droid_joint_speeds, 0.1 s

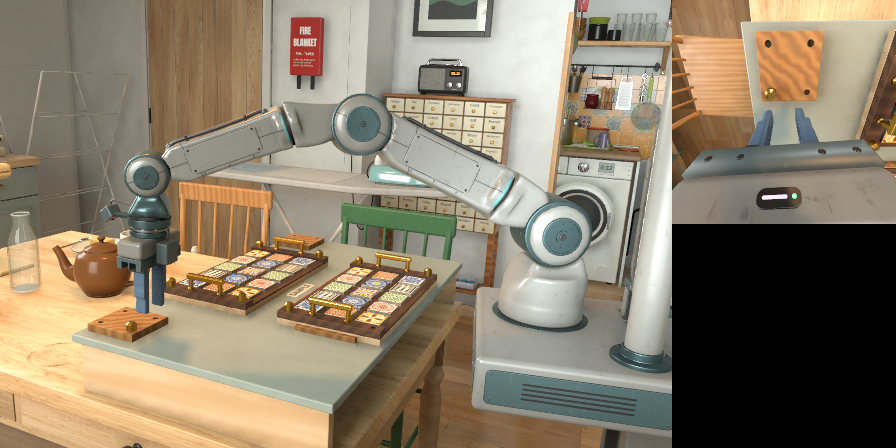R joints -14 59 8 52 -9 68 29, 718 208 173, 3 -1 -100, -12 -99 0, 32. Torso joints 516. Base. Camera 201 1093 556, 21 -95 -23, -97 -23 4

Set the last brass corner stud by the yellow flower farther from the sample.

[-0.11, 0.46, -0.06, -0.86, 0.00, 0.42, 0.14, 0.71, 0.000, 0.000, 0.000, 0.00]
